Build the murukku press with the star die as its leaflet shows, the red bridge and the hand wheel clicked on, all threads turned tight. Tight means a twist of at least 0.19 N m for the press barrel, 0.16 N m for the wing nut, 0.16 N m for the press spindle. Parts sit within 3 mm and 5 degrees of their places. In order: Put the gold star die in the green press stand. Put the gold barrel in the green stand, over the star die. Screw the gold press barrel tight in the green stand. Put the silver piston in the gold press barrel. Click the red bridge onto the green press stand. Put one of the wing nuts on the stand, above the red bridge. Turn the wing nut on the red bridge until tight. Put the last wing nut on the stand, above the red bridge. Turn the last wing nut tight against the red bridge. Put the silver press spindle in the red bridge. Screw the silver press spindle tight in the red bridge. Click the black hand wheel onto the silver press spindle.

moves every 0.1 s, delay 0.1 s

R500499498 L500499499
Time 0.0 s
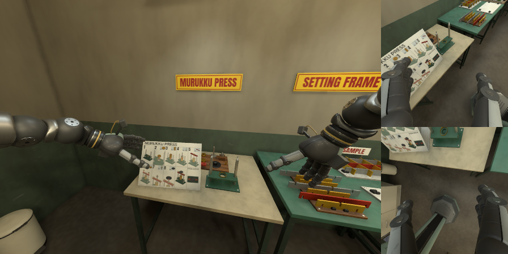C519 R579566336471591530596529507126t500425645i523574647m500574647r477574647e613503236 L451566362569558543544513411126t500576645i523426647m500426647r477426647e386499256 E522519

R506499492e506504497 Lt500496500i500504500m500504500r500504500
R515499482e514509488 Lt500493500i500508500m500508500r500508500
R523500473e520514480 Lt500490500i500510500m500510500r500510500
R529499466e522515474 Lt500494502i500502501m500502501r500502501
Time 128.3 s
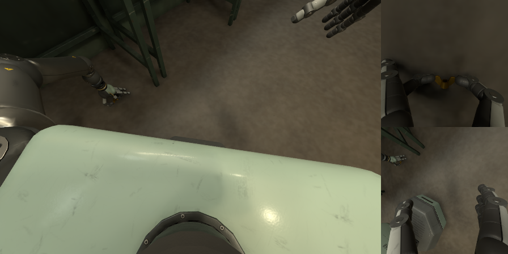C569 R579550342465591522591529529126t500425645i523574647m500574647r477574647e627498254 L374687371501600500435501424034t500528629i523403634m500476630r477402633e384566313 E509569

Li500505503
Lt500496499i500504503r500505504
hold
hold
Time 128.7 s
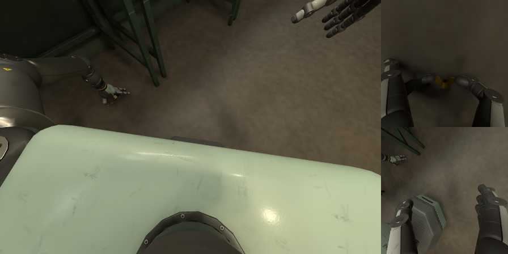C569 R579550342465591522591529529126t500425645i523574647m500574647r477574647e627498254 L374687371502600501435502424034t500528629i523406636m500476630r477405635e383566313 E509569

L498497497
L498493497
L499491498
L501490500500500501500t500497499
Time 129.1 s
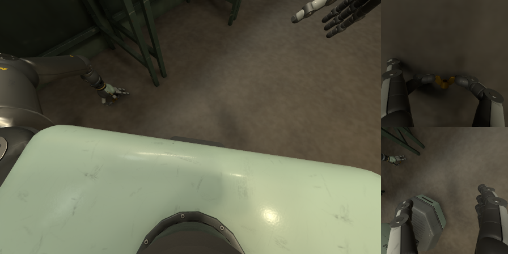C569 R579550342465591522591529529126t500425645i523574647m500574647r477574647e627498254 L374685370501600500435501424034t500528629i523410639m500476630r477408638e382565312 E509569

L501489501i500497498m500503499r500499499
L501488500i500495497m500502500r500498498
L502485498i500495496r500497497
L507482494i500496497
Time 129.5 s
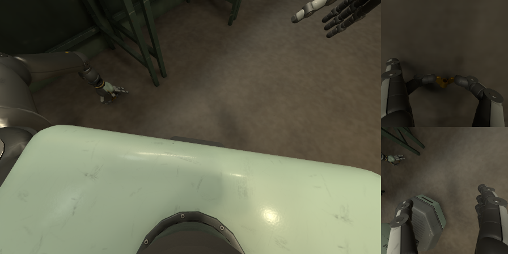C569 R579550342465591522591529529126t500425645i523574647m500574647r477574647e627498254 L374681370500600501435501424032t500527629i523408638m500477630r477410639e381562311 E509569

L519479486501500500500
L531478479502500499500m500503499r500494496
L540481476503501499500t500499501i500493495m500498501r500490492
L543486475502501499500m500498501e487490483
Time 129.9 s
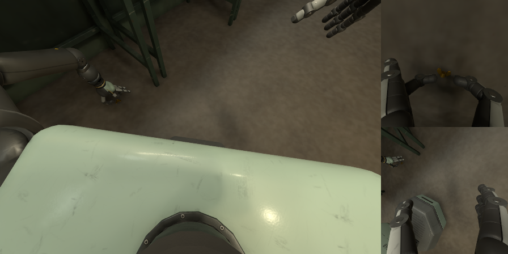C569 R579549342465591522591529529126t500425645i523574647m500574647r477574647e627498254 L384672364501600503435503424028t500525628i523406637m500480630r477408638e373556304 E509569

L528492484
L510497495i500495495
L501500500500500500500r500496497
hold
